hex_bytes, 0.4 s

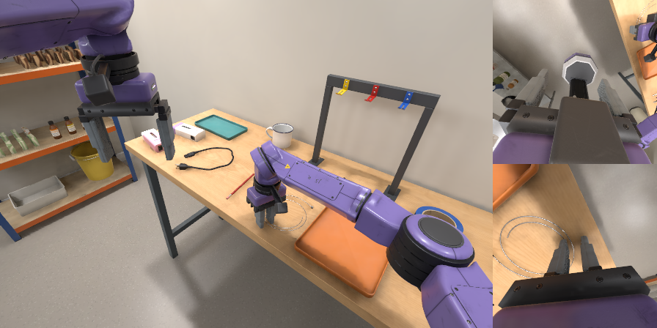R 53 532 481, 0 100 0, -88 0 -48, 24. L -182 218 349, 0 100 0, 100 0 6, 94. Camera 546, 0 57 82, 100 0 0

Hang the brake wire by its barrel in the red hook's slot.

7EE7246B97F57D87E3BE5800800800800800800000
